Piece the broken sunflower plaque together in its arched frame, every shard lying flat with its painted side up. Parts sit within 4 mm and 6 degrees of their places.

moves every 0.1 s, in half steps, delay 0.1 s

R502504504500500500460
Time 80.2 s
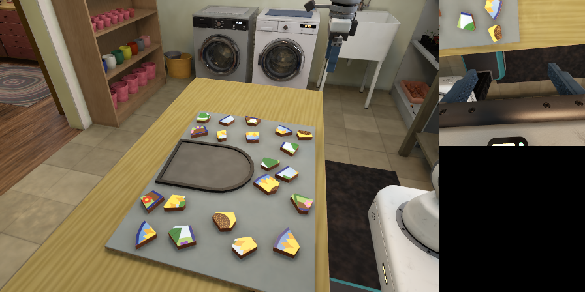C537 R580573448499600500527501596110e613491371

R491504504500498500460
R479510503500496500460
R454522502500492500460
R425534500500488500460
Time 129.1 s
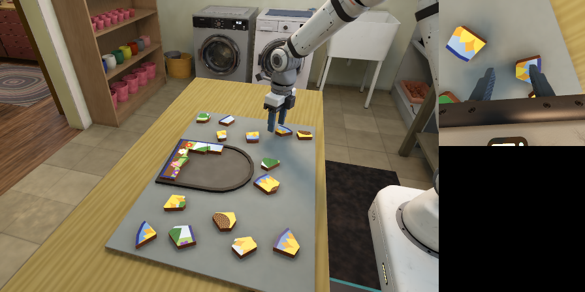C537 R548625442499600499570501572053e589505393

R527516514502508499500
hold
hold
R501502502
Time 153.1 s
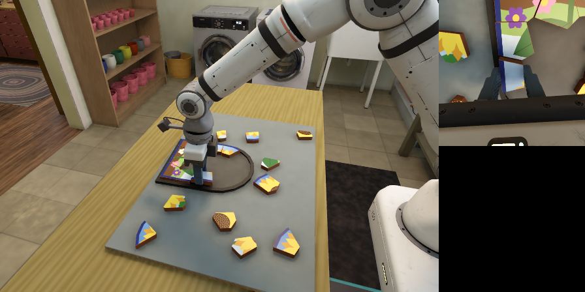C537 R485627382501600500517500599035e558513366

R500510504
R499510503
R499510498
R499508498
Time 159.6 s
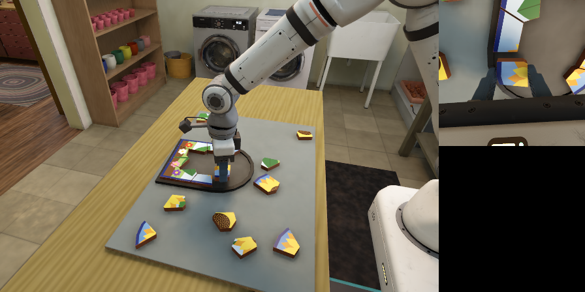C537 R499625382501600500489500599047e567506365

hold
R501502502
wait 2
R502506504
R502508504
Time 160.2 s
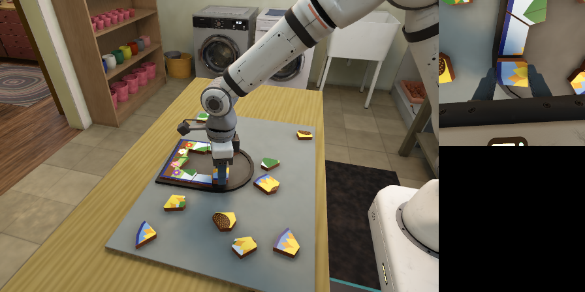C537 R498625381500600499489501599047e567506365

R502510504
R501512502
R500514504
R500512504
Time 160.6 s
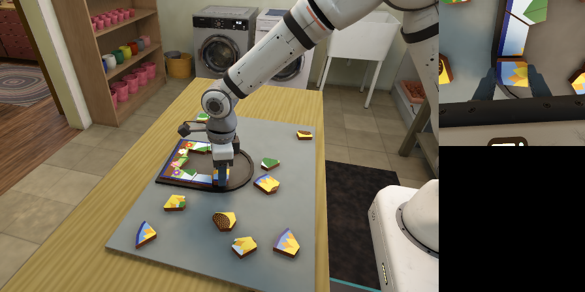C537 R499627381500600500489501599047e566507366

R500510504
R501510502
R500510500
R499510498
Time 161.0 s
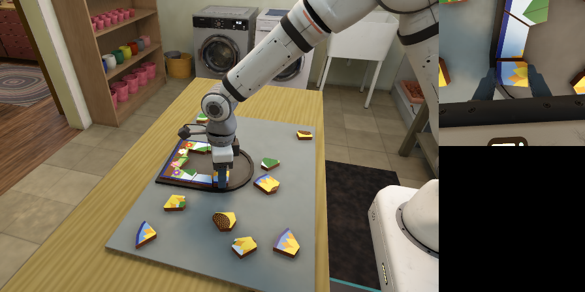C537 R499629381501600499489501599047e565507366

hold
hold
hold
R501502502500500500510
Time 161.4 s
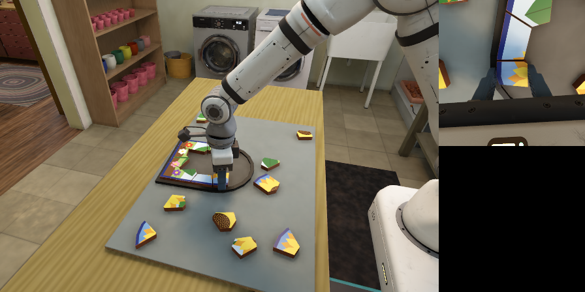C537 R498630381500600500489500599047e565508366

R501504502500500500505
hold
hold
hold
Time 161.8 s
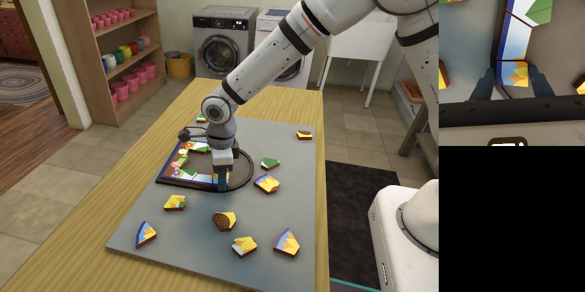C537 R498630381500600500489500599052e564508366

hold
R501498502
R501494502
R503484501
R505474497500498500500
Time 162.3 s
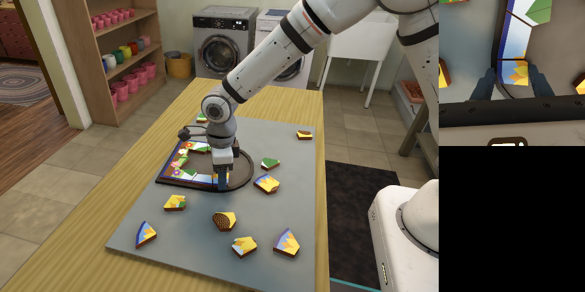C537 R499628381500600500489500599052e566507366

R520470477500488500505
R543476446499474498500
R561482423499464498500
R566488416500460500500
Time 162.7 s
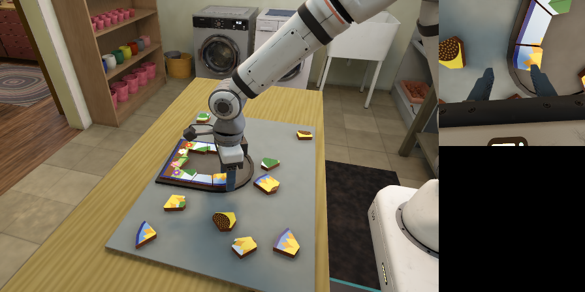C537 R506622371501600500473500596057e574501360

R569494417500458500500
R569500417499458498500
R566508416497460499500
R566514416497460499500
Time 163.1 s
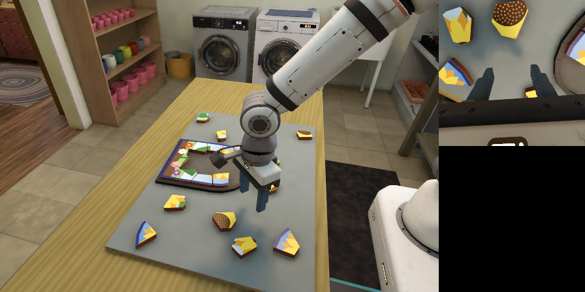C537 R521622352501600500445500584057e585495351

R564518419499460498500
R560522425499464498500
R548524442497470499500
R531520463497480499500
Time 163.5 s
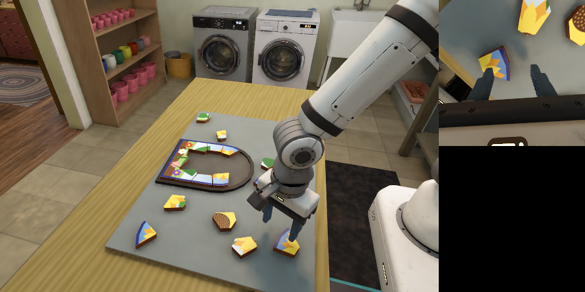C537 R532625338501600501427500568057e590493346

R516514482498490501500
R506508495
hold
R500502504499500498500
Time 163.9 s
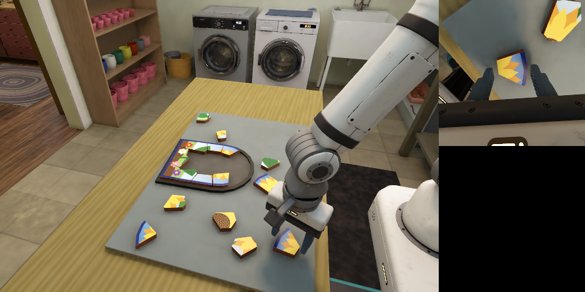C537 R536627333500600500422500563057e591493344

hold
R499502503
R500508504
R500520504500502500500
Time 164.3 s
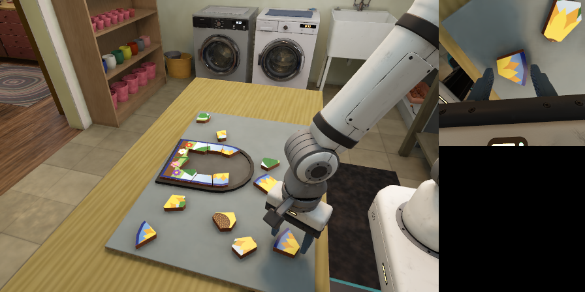C537 R535627334501600500422501563057e590493344

R500524504500504500500
R500516504
R500506504498500501489
hold
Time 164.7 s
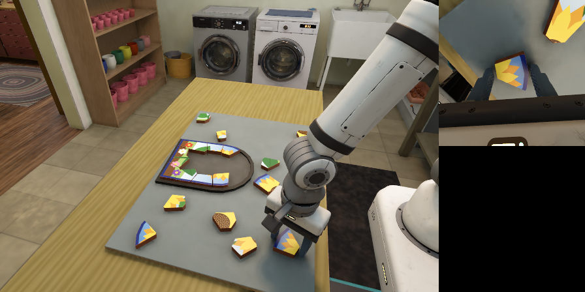C537 R535630334501600500423500564057e588494344

hold
hold
R500502504500500500495
hold
R499498503
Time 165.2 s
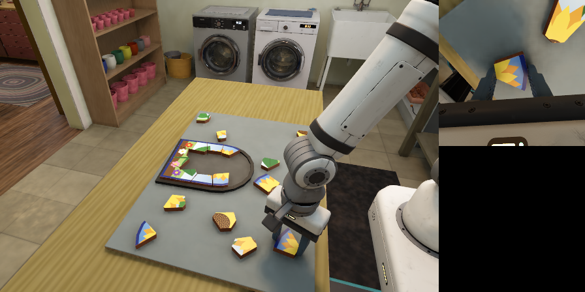C537 R535630334501600500423500564048e588494344

R501490502
R501480506499502498500
R500472513499506498500
R489472538500526500500
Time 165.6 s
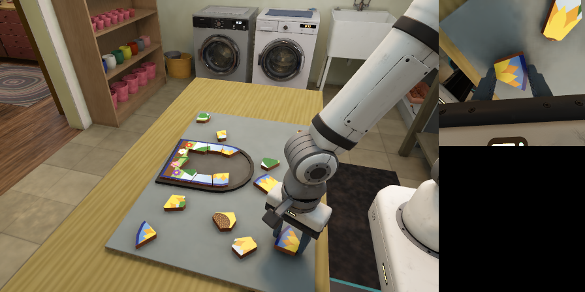C537 R535627334501600500424501565048e590493344

R478476575500558500500
R468484601500580500500
R464490612500588500500
R467496613500590500500
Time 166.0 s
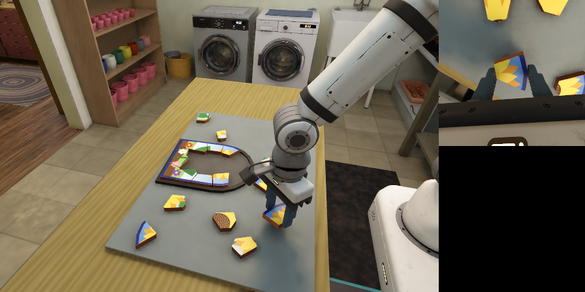C537 R530622349501600499459501591048e592492349

R468500615502592499500
R466504615502592499500
R463506615502590499500
R464508612500590500500
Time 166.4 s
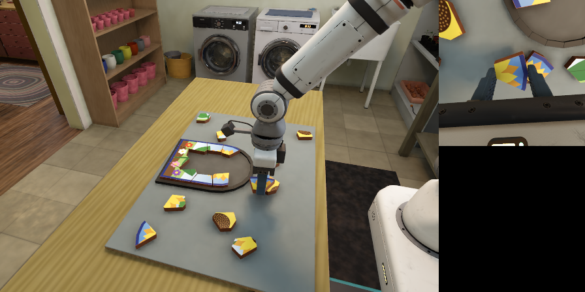C537 R522622375501600499531500595048e584496360

R464510612500590500500
R467512608500586500500
R470514600502580499500
R476512580502566499500
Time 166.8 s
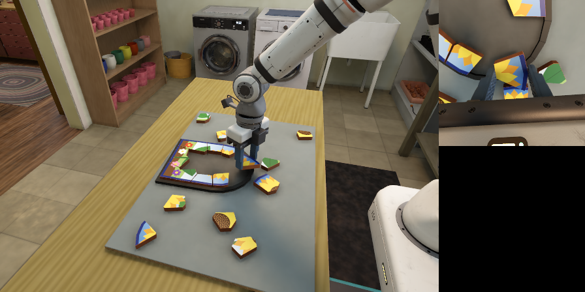C537 R515624397501600499581500558048e576502372

R483510554501544502500
R492508530501524502500
hold
R500504504
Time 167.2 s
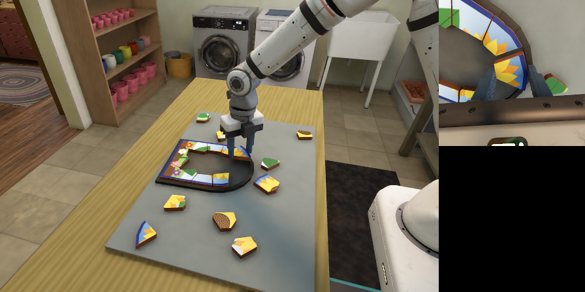C537 R513625405500600499592500539048e574504376

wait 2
R499504503
R498506501
R501510502
R501512502
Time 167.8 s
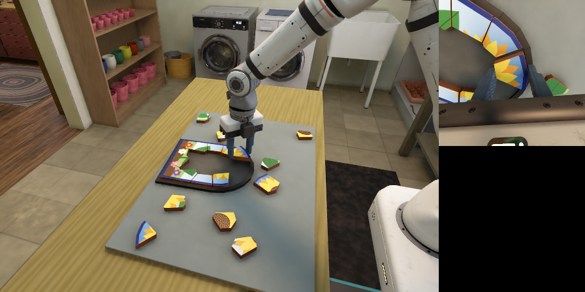C537 R512625405500600499592500539048e573505376

R499512503
R496512502
R495510503
R496510502
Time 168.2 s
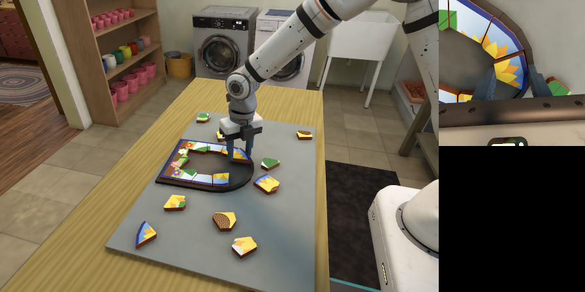C537 R512627405500600499592500539048e572506376

R502510504
R505512506
R503510507
hold
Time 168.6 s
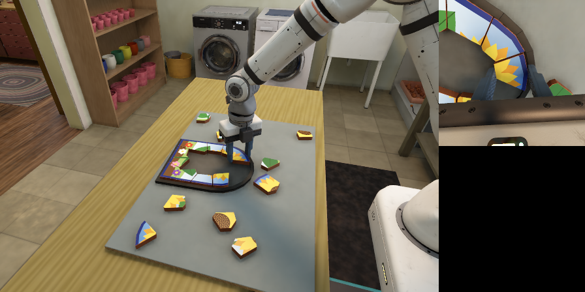C537 R512629405500600499592500539048e571507377

hold
hold
R501502502500500500510
R501502502499500498506
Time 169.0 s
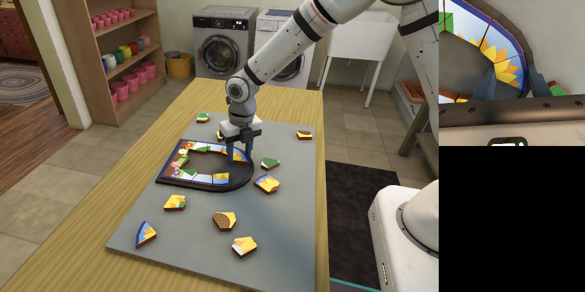C537 R512630405500600499592500539048e571507377

hold
hold
hold
hold
R500500504
